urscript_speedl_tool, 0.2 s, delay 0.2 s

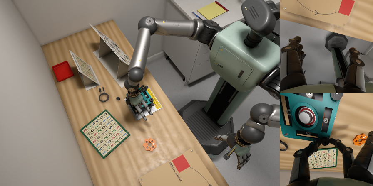R -63 1100 565, 4 100 -4, 70 -5 -72, 20, tips 0 -23 145, 23 103 128, 0 15 149, -23 103 129. L 369 945 256, 0 100 0, -60 0 80, 126, tips 0 76 145, 23 -74 147, 0 -74 147, -23 -74 147. Base. Camera 1222, -3 86 51, 100 4 0

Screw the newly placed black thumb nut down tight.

speedl(in_tool([-0.006, -0.001, 0.001, 0.00, -0.14, 2.07]), a=5) # right
rq_move(245) # right
set_thumb([0.000, -0.006, 0.004]) # right
set_index([0.000, 0.000, 0.000]) # right
set_middle([0.000, 0.034, 0.010]) # right
set_ring([0.000, 0.000, 0.000]) # right
speedl(in_tool([0.000, 0.000, 0.000, 0.00, 0.00, 0.00]), a=5) # left
rq_move(0) # left
set_thumb([0.000, 0.000, 0.000]) # left
set_index([0.000, 0.000, 0.000]) # left
set_middle([0.000, 0.000, 0.000]) # left
set_ring([0.000, 0.000, 0.000]) # left
set_base([0.000, 0.000, 0.00])
